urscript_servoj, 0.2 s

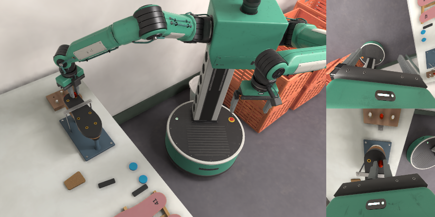R joints 128 27 110 89 49 59 -148, 329 -772 183, 0 1 -100, -78 63 0, 16. L joints 117 2 -93 72 -64 96 -109, 570 -97 386, 0 0 -100, 0 -100 0, 110. Torso joints 606. Base. Camera 1189 -475 1125, -64 8 -77, 3 100 7
servoj([2.2423, 0.4712, 1.9257, 1.5458, 0.8508, 1.0246, -2.5860]) # right
rq_move(217) # right
servoj([2.0404, 0.0388, -1.6202, 1.2592, -1.1147, 1.6840, -1.9059]) # left
rq_move(0) # left
set_torso([0.606])
set_base([0.000, 0.000, 0.0000])

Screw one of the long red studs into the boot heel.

servoj([2.2361, 0.4777, 1.9345, 1.5447, 0.8551, 1.0156, -2.5880]) # right
rq_move(231) # right
set_base([0.000, 0.000, -0.0003])
